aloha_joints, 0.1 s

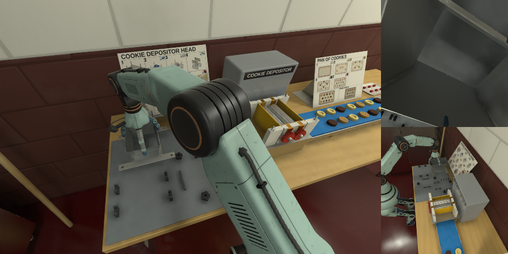R joints -25 35 64 -5 71 25, 542 247 934, -1 0 -100, 100 1 -1, 141, tips 0 -78 146, 71 38 145, -67 36 147. Torso joints 184. Base. Camera 57 188 1437, 68 -21 -70, -29 -96 0
[-0.429, 0.617, 1.126, -0.083, 1.235, 0.437, 0.99, 0.000, -0.078, 0.146, 0.071, 0.038, 0.145, -0.067, 0.036, 0.147, 0.184, 0.000, 0.000, 0.000]

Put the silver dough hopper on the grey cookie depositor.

[-0.374, 0.505, 1.257, -0.080, 1.198, 0.384, 0.89, 0.000, -0.051, 0.151, 0.024, 0.016, 0.149, -0.017, 0.015, 0.149, 0.185, 0.000, 0.000, 0.000]
